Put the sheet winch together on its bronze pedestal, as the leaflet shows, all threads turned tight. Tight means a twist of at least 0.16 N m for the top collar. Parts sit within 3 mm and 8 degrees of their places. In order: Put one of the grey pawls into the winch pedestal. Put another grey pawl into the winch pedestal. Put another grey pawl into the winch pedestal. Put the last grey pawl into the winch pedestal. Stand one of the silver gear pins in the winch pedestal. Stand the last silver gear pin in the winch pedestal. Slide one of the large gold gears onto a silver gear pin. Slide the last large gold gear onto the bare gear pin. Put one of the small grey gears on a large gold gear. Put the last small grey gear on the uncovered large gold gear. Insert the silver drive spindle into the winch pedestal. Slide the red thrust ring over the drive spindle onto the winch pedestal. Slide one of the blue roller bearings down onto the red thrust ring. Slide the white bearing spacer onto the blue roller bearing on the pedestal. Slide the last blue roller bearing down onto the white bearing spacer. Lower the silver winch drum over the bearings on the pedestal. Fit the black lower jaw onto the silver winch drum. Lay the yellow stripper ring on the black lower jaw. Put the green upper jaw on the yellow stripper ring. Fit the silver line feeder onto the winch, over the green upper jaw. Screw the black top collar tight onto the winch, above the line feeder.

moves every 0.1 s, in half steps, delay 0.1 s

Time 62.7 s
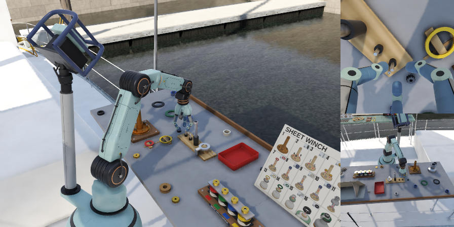C530 R507721597499600501425499566034t500475647i522512647m478512646e455625534

R505500503498502499500
R498500499500502500500
hold
R500502500t500505500i495497500m504498500
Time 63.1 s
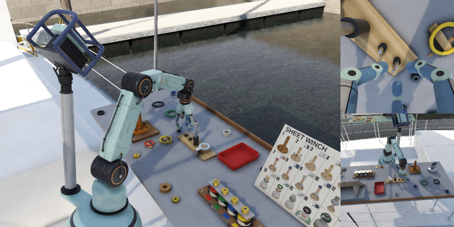C530 R509721598500600500428500569034t500475647i522512647m478512646e457627535

R500514500
R498528499501500498500t500505500i495497500m504498500
R498530499t500502499i498499499m502499499
R498524499t500505498i494496497m506497498
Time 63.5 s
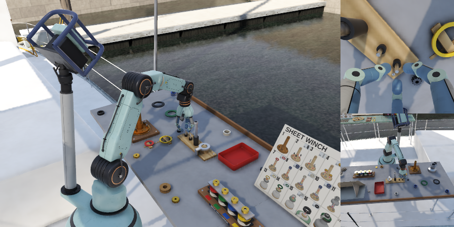C530 R509725598501600500428500569024t500480647i517510647m482510646e457627536

R500514500t500502499i498499499m502499499
Rt500504499i495497498m504497498
Rt500504499i494497498m505497498
Rm505497498
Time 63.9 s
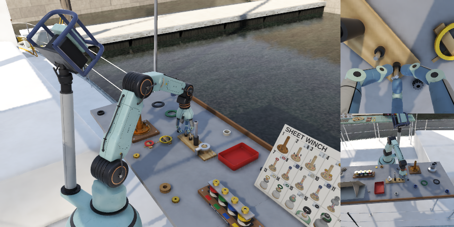C530 R509728597501600500428500569015t500484645i512507645m486508644e458628536

Rt500501502i500500503m500500503
R501500503t500500502i501500503m499501503
R501500503499500502500t500502501i500500502m500500502
Rt500504500i496498500m504498500
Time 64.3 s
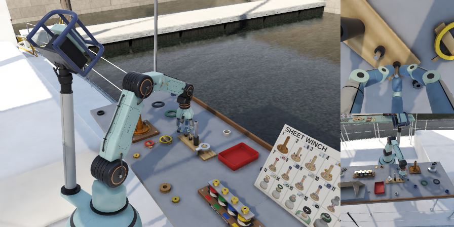C530 R509727598500600500428500569011t500486646i511506647m487507646e458628536

Rt500504500i496498500m504498500
Rt500504500i496498500m504498500
Rt500501500i498499499m502499499
Rt500504498i494496496m506496496
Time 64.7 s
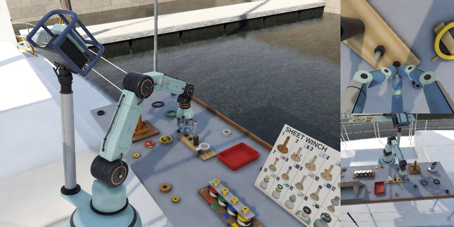C530 R509727598500600500428500569005t500490647i508505647m490506647e458628537

Rt500506496i491495494m508495494
Ri492495495
Rm507496496
R500496500i493496496
